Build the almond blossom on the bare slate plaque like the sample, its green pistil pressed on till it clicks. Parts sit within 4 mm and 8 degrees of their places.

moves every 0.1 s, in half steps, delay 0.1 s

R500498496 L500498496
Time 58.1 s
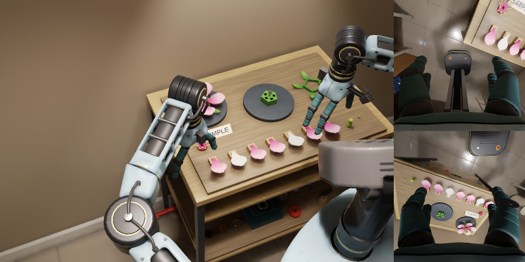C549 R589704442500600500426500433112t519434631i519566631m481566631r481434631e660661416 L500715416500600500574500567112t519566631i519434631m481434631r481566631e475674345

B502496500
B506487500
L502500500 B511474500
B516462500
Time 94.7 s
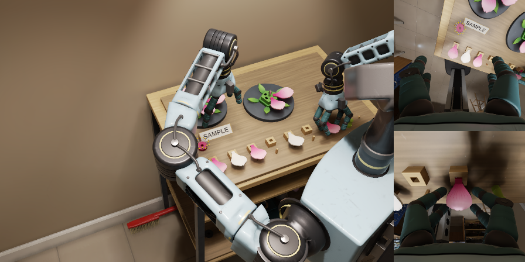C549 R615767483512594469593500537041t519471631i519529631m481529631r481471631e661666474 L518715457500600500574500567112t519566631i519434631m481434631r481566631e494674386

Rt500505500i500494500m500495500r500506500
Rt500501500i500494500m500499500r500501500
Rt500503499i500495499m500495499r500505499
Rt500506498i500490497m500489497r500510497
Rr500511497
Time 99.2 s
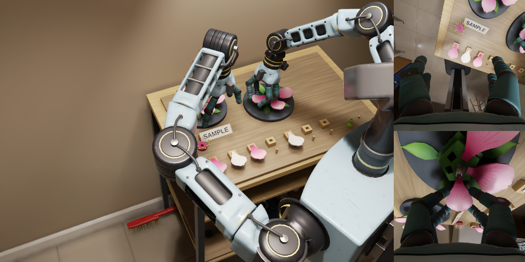C549 R556760510478596482563500423030t519477630i519523631m481523631r481477631e621665482 L518715457500600500574500567112t519566631i519434631m481434631r481566631e494674386

R500504498
R500510498
R500512498
R500510498t499506499i501490498m501492498r501508498
Rt500502499i500497499m500497499r500503499
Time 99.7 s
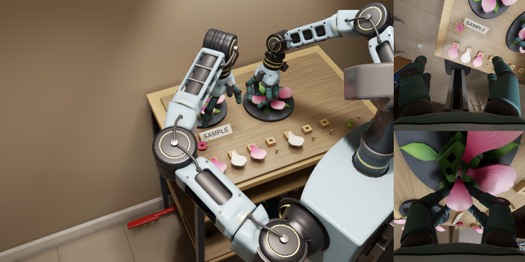C549 R556762510478596481563500423030t519477630i519524631m481523631r481477631e621666482 L518715457500600500574500567112t519566631i519434631m481434631r481566631e494674386

Rt500499500i500501500m500501500r500499500
Rt500497500i500502500m500503500r500497500
Rm500502500
Ri500501500
hold
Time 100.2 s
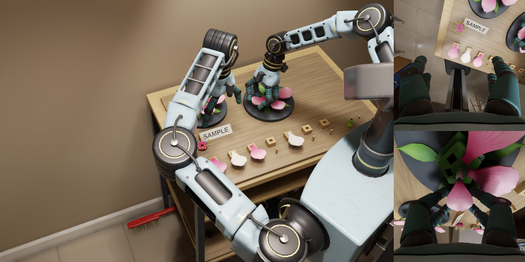C549 R556762510478596482563500423035t519475630i519526631m481526631r481474631e621667482 L518715457500600500574500567112t519566631i519434631m481434631r481566631e494674386

hold
R502486496
R502472496t500498500i500503500m500502500r500498500
R499456488500494500500
R498450480500488500500t500498500m500503500r500497500
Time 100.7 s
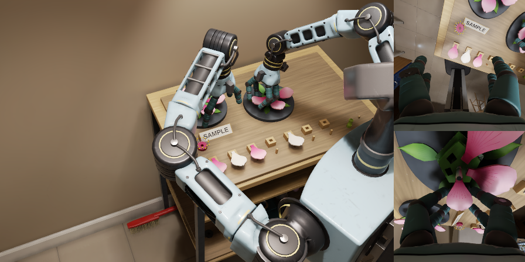C549 R556760510477596482563500423037t519474630i519527631m481527631r481474631e621665482 L518715457500600500574500567112t519566631i519434631m481434631r481566631e494674386

R497458468500480500500t500498500
R496472460500474500500i500501500r500498500
R496484452498470500500t500498501
R495488450498468500500
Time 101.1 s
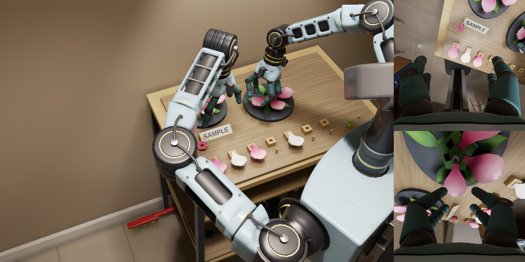C549 R556754506479596480571500429042t519471630i519529631m481529631r481471631e623661481 L518715457500600500574500567112t519566631i519434631m481434631r481566631e494674386

R495492444498464500500
R494496438498458500500
R492500434498454500500
R492502434498454500500
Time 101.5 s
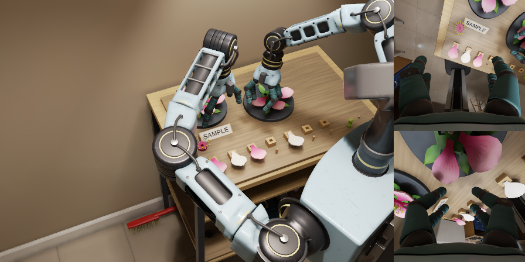C549 R555752495485595474586500449043t519470631i519529631m481529631r481470631e622659480 L518715457500600500574500567112t519566631i519434631m481434631r481566631e494674386

R492502438498460500500
R495500444498464502500
R495500450498468502500
R496500452498468500500
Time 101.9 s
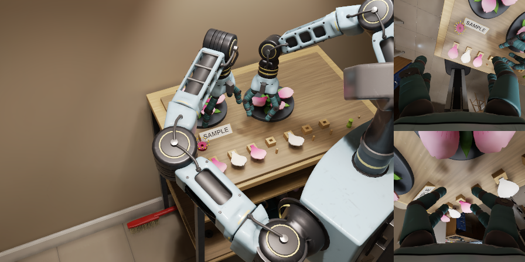C549 R554753485491595471596500471043t519470631i519529631m481529631r481470631e620659480 L518715457500600500574500567112t519566631i519434631m481434631r481566631e494674386

R496502452498470500500
R495502450498468500500e488512503
R495502446498464500500e491520507
R495502440498460500500e486520505
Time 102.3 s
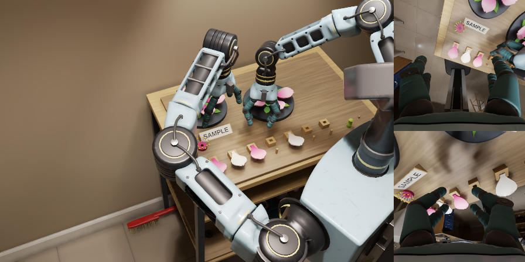C549 R553753477497595468599500490043t519470631i519529631m481529631r481470631e618660480 L518715457500600500574500567112t519566631i519434631m481434631r481566631e494674386

R494502436498458500500e480520504
R492502438498460500500e480522504
R494500456500472500500
hold
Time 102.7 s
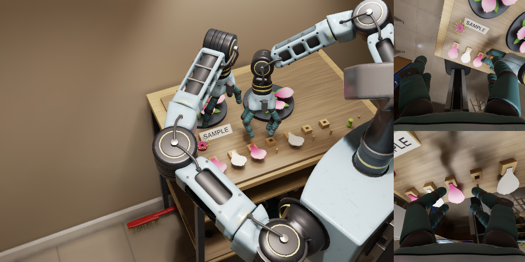C549 R553754467505595468599500514043t519470631i519529631m481529631r481470631e616663480 L518715457500600500574500567112t519566631i519434631m481434631r481566631e494674386

hold
R502500496
hold
hold
hold
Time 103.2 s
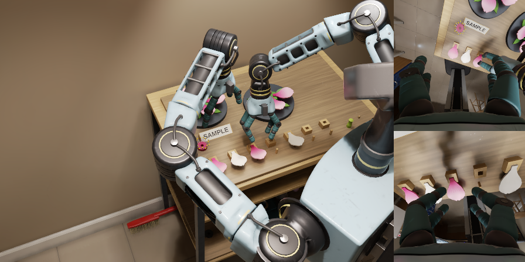C549 R552754466506595468598500517043t519470631i519529631m481529631r481470631e615663480 L518715457500600500574500567112t519566631i519434631m481434631r481566631e494674386

hold
L500502496
Re502510500 L500510496e502512502
Re506516499 L500520496e502524502
R500496498e508522497 L500530498e502534502
R500496498e510524497 L502536498e502540502
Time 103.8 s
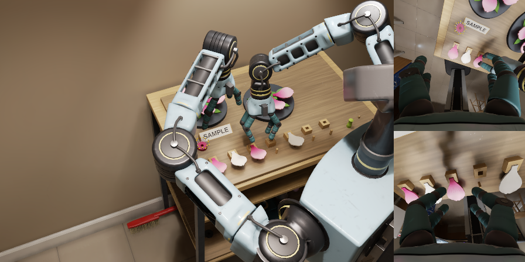C549 R552754466506595468599500517043t519470631i519529631m481529631r481470631e616665480 L518718457500600500574500567112t519566631i519434631m481434631r481566631e494677386

Re510526495 L502542498e502544502
Re510530495 L502546496e502548502
Re509532493 L500546496e502550502
Re509532493 L500546496e502550502
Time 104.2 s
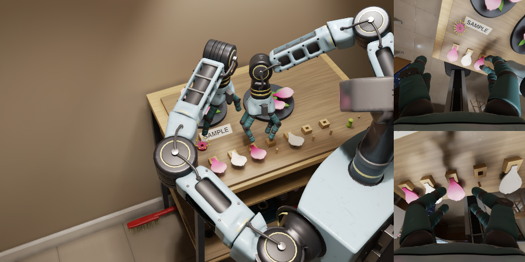C549 R552754466506595468599500517043t519470631i519529631m481529631r481470631e619669479 L518725457500600500574500567112t519566631i519434631m481434631r481566631e494685386

Re508530495 L500544498e502546502
Re506528495 L500538498e502540502
R502500496e504524496 L500532498e502534502
Re502518498 L500524496e502526500
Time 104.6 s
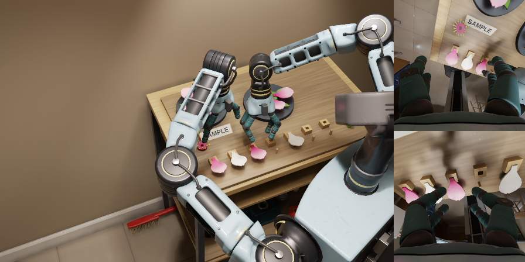C549 R552754466506595468599500517043t519470631i519529631m481529631r481470631e621674478 L518733457500600500574500567112t519566631i519434631m481434631r481566631e494692386

R500500498 L502514496
R500500498
hold
hold
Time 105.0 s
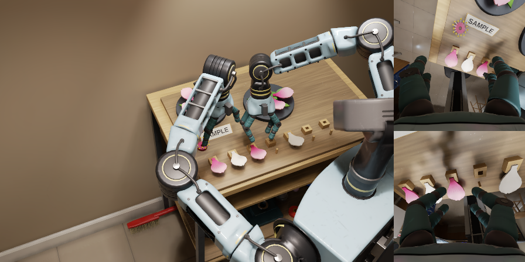C549 R552754466506595468599500517043t519470631i519529631m481529631r481470631e621675478 L518735457500600500574500567112t519566631i519434631m481434631r481566631e494694386

R500500496500498500500
R499504484498490500500
R497506470498482500500
R496508460498474500500
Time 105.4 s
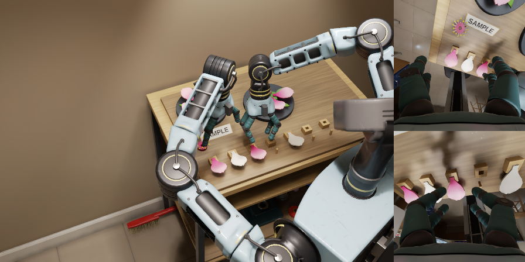C549 R552754465507594468598500520043t519470631i519529631m481529631r481470631e621675478 L518735457500600500574500567112t519566631i519434631m481434631r481566631e494694386

R496510458500474500500e476510500
R497516464500476500500e478520504
R497522472500482500500e483528508
R498522482e489524507
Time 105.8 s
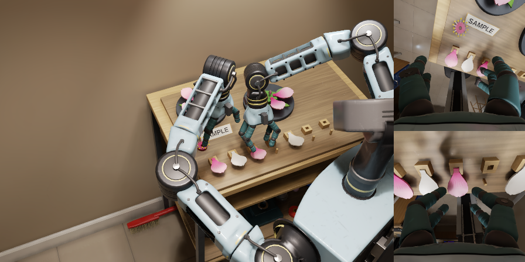C549 R552757458512594469593500536043t519470631i519529631m481529631r481470631e616677478 L518735457500600500574500567112t519566631i519434631m481434631r481566631e494694386

R501518490e493518507
R502510496500498500500
hold
R500500498
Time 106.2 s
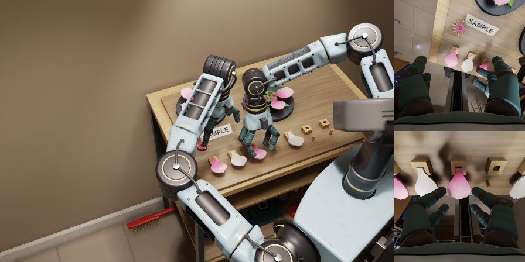C549 R552760457513594469593500538043t519470631i519529631m481529631r481470631e616679479 L518735457500600500574500567112t519566631i519434631m481434631r481566631e494694386

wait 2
R500508500
R498520500
R498530500e493524507
R500534500e495528509
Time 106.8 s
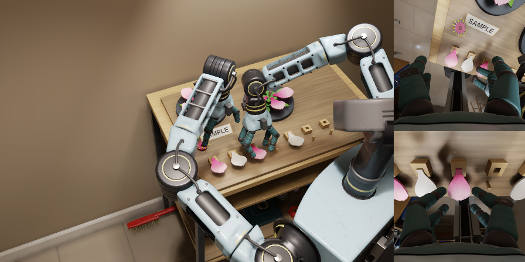C549 R551761457513594469593500538043t519470631i519529631m481529631r481470631e615680479 L518735457500600500574500567112t519566631i519434631m481434631r481566631e494694386

R500526500
R502518500500502502500
R502508498
hold
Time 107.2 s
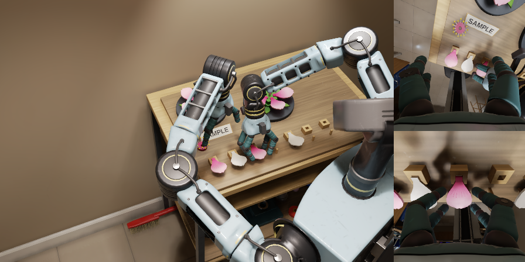C549 R551766458512594469593500537043t519470631i519529631m481529631r481470631e615684481 L518735457500600500574500567112t519566631i519434631m481434631r481566631e494694386

hold
Rt500505500i500495500m500495500r500505500
hold
Rt500506500i500495500
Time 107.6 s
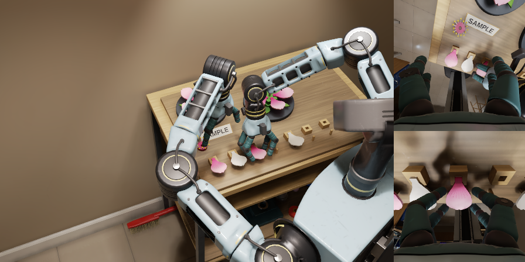C549 R551766457512594469593500537042t519471631i519529631m481529631r481471631e615684481 L518735457500600500574500567112t519566631i519434631m481434631r481566631e494694386

Rt500506500i500495500m500500501r500499500
Rt500506500i500495500m500501500r500499500
Rt500502499i500496499m500495499r500504499
Rt500505498i500492498m500489497r500510498
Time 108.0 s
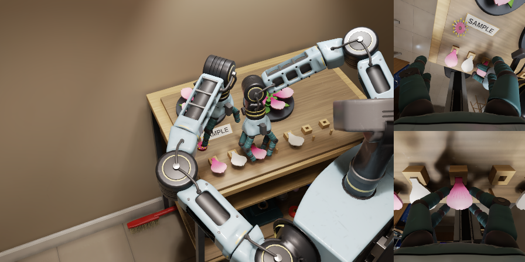C549 R551766457512594469593500537032t519476632i519525631m481527632r481473631e615684481 L518735457500600500574500567112t519566631i519434631m481434631r481566631e494694386

Rt500506498i500490497m500488497r500511498
Rr500509498
Rm500491498
Rm500492498
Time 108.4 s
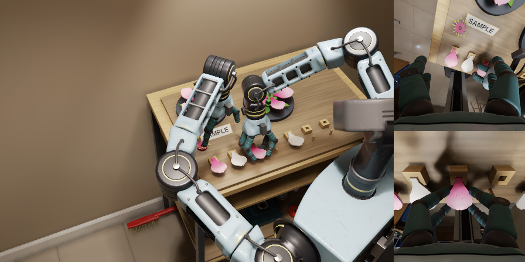C549 R551766457512594469593500537031t519477631i519524631m481524631r481475631e615684481 L518735457500600500574500567112t519566631i519434631m481434631r481566631e494694386

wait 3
R500498496506500501500
R500494496510498503500
R499478494510498505500
R500460498506500503500
R502436504502508502500
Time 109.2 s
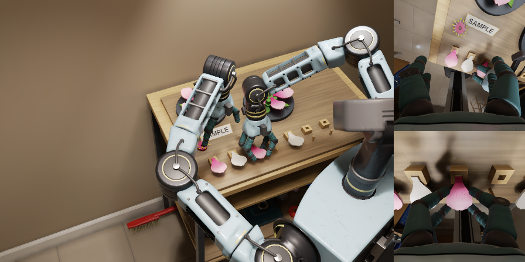C549 R551765457510596473593500538031t519477631i519524631m481524631r481476630e616681480 L518735457500600500574500567112t519566631i519434631m481434631r481566631e494694386

R503418516500518500500
R505420534500538500500
R505436554500560500500t499507498i500489497m500491498r500509498
R506460572498578498500t499508497i500488496m500489497r500510497e550496501
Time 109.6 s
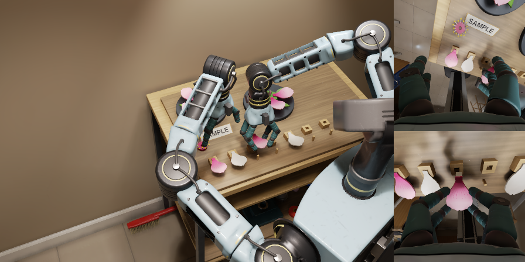C549 R552752461506596473597501524031t519477631i519524631m481524631r481476630e623676479 L518735457500600500574500567112t519566631i519434631m481434631r481566631e494694386

R507480582498588498500t499509497i500487496r500511497e549506504
R508494586498592500500
R510498585498594500500t500508498m500489497
R510498585500596502500
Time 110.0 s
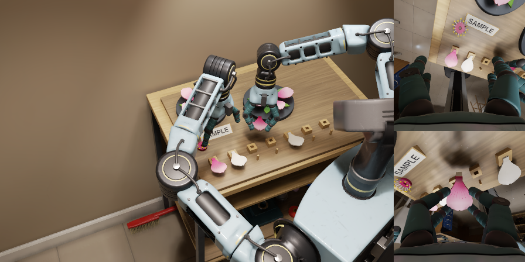C549 R552749475491596472596501473030t519477631i519523631m481524630r481477630e632676479 L518735457500600500574500567112t519566631i519434631m481434631r481566631e494694386

R510498583500596500500 L500498496
R508500584500594500500
R508500584500594502500e520498496
R506498584500594502500e516496497
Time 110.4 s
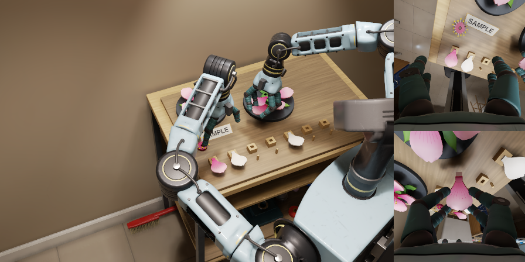C549 R554749491477595480566500425030t519477631i519523631m481524630r481477630e637676478 L518735457500600500574500567112t519566631i519434631m481434631r481566631e494694386

R508498586500596502500e510492495
R508498584502596502500e497486494
R506498584502596502500e487482493
R505498582502594502500e477480494
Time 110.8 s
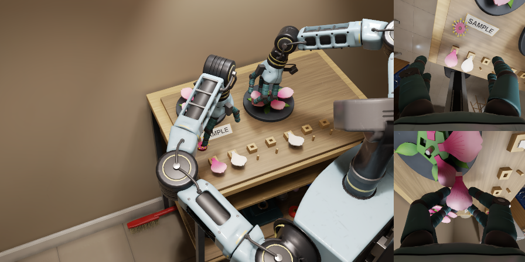C549 R554749504469595493522500402030t519477631i519523631m481524630r481477630e639675478 L518735457500600500574500567112t519566631i519434631m481434631r481566631e494694386

R505500582502594502500e465478493
R505506574502586502500e462486497
R504514564502574502500e464500503
R502524544502552500500e471512509
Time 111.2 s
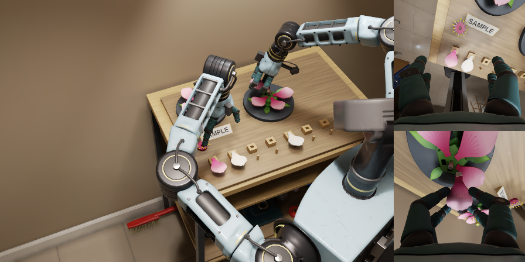C549 R555749521470595513462501407030t519477631i519523631m481524630r481477630e633671477 L518735457500600500574500567112t519566631i519434631m481434631r481566631e494694386

R502532524502532500500
R501528508
R500520500
R500510498
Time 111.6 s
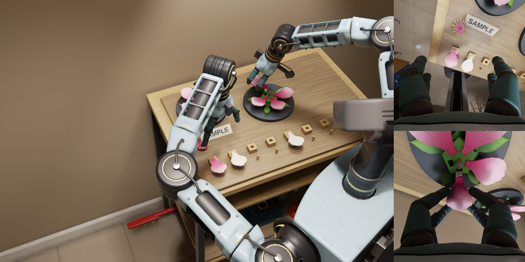C549 R556755526473595519445501416030t519477631i519523631m481524630r481477630e631673478 L518735457500600500574500567112t519566631i519434631m481434631r481566631e494694386

hold
hold
R500498496
hold
hold
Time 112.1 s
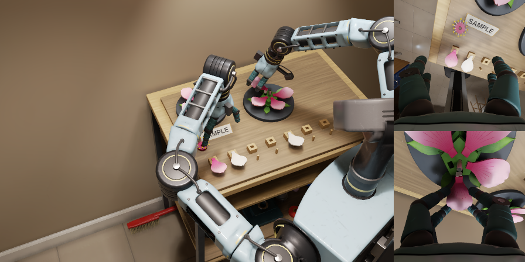C549 R555756526473594519445501416030t519477631i519523631m481524630r481477630e630673478 L518735457500600500574500567112t519566631i519434631m481434631r481566631e494694386

hold
R500502496496498498500
R498508496494498497500
R498512496494498497500
R498516496
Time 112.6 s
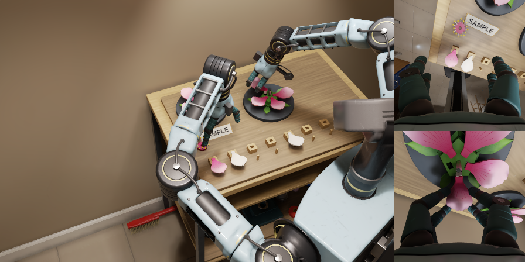C549 R555757526474595516446500416030t519477631i519523631m481524630r481477630e629675478 L518735457500600500574500567112t519566631i519434631m481434631r481566631e494694386

R500514496
R502510498
hold
R500502498
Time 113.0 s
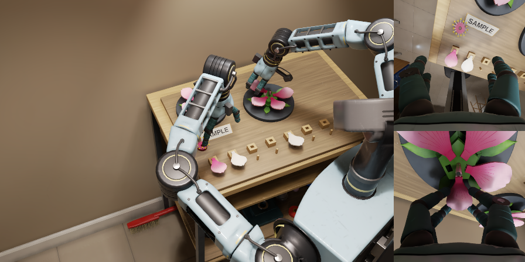C549 R555759526475596515446499416030t519477631i519523631m481523630r481477630e629675479 L518735457500600500574500567112t519566631i519434631m481434631r481566631e494694386

hold
R500498496
hold
hold
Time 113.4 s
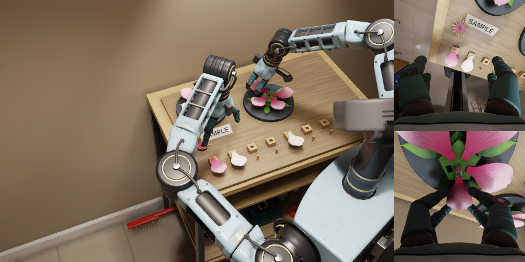C549 R555759526475596515446499416030t519477631i519523631m481523630r481477630e628676479 L518735457500600500574500567112t519566631i519434631m481434631r481566631e494694386

R500504496
R500510496
R500512496
R500510498t499506499i500490497m500492498r500507499
Rt500502499i500496499m500497499r500502499
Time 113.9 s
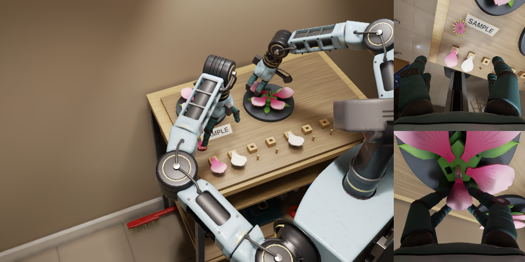C549 R555761526475596515446499416030t519477631i519523631m481523630r481477630e628676479 L518735457500600500574500567112t519566631i519434631m481434631r481566631e494694386

Rt500499500i500501500m500501500r500499500
Rt500497500i500503500m500503500r500498500
Rt500498500
Rr500499500
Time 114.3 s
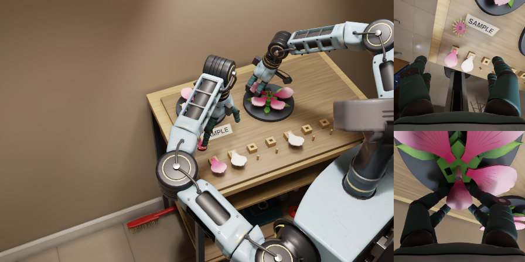C549 R555762526475596515446499416036t519474631i519526631m481526631r481474631e628676479 L518735457500600500574500567112t519566631i519434631m481434631r481566631e494694386

hold
hold
R500486496
R499470494500498500500t500498500i500502500m500502500r500497500
R497456488500492500500t500497500i500503500
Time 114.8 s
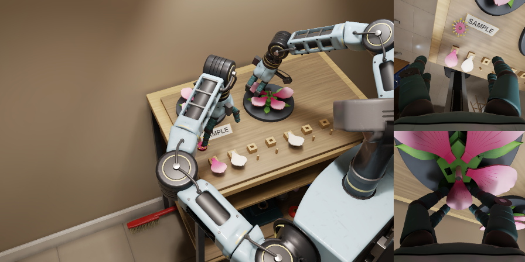C549 R555761526475596515446499416037t519474631i519527631m481527631r481474631e628676479 L518735457500600500574500567112t519566631i519434631m481434631r481566631e494694386

R494450480500486500500m500502500
R490460473500476500500i500502500m500502500
R487474465500470500500t500499500
R484484459500466500500
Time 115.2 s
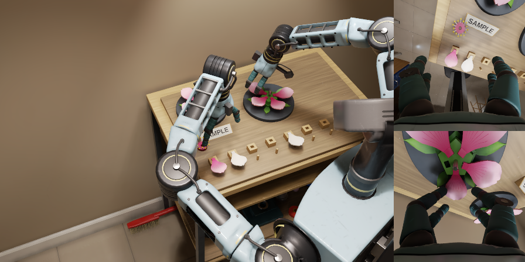C549 R554754523474595514453499412042t519471631i519529631m481529631r481471631e630674478 L518735457500600500574500567112t519566631i519434631m481434631r481566631e494694386

R482488457500464500500
R482492459500466500500r500499500
R484496459500466500500
R484498461500468500500
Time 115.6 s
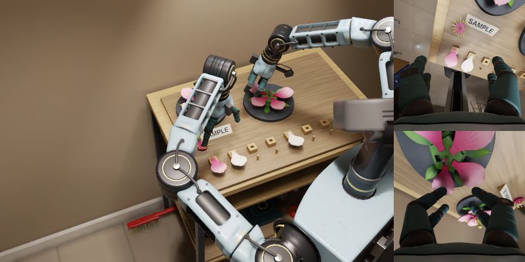C549 R551752517471596508472499404043t519471631i519529631m481529631r481471631e631674478 L518735457500600500574500567112t519566631i519434631m481434631r481566631e494694386

R487500463500468502500
R485500463500468502500
R485500463500468502500
R485500463500468500500
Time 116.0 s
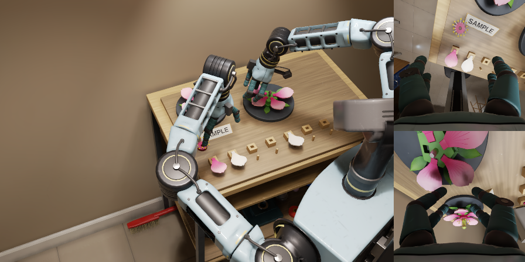C549 R549752510470595502491500400043t519471631i519529631m481529631r481470630e631674478 L518735457500600500574500567112t519566631i519434631m481434631r481566631e494694386

R484500461500468500500
R484500461500468500500
R484498461500468500500e493514507
R484498461500468500500
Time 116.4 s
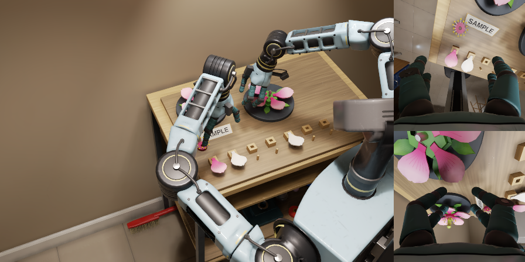C549 R546752503470595496512500401043t519471631i519529631m481529631r481470630e630676479 L518735457500600500574500567112t519566631i519434631m481434631r481566631e494694386

R487500463500468500500
R485500463498470502500
R485500463498470502500
R484500461500468502500
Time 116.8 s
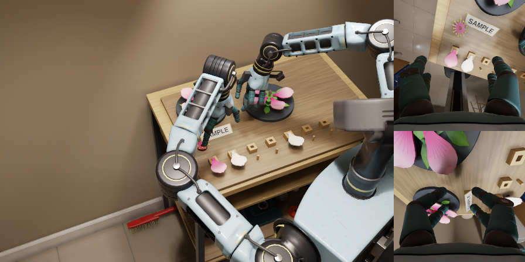C549 R543752497471595490531499405043t519471631i519529631m481529631r481470630e629677480 L518735457500600500574500567112t519566631i519434631m481434631r481566631e494694386

R484500461500468500500
R484500461500468500500
R485500463500468500500
R485500463500468502500
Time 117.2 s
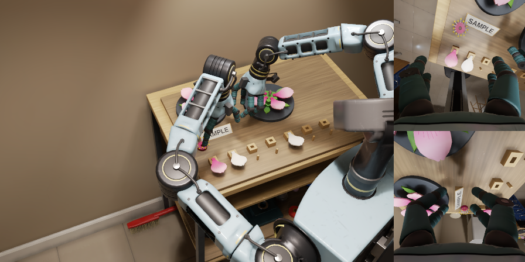C549 R540753491473595485548499412043t519471631i519529631m481529631r481470630e626678480 L518735457500600500574500567112t519566631i519434631m481434631r481566631e494694386

R485500463500468502500
R484500461500468500500
R484498461500468500500
R484498461498468500500
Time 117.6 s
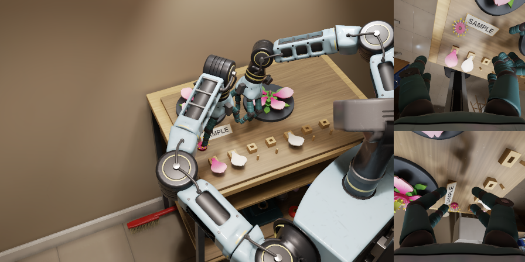C549 R538753486476595480562500422043t519471631i519529631m481529631r481470630e623678480 L518735457500600500574500567112t519566631i519434631m481434631r481566631e494694386

R484500461498468500500
R485500463500468500500
R485500463500468502500
R485500463500470502500e474512500
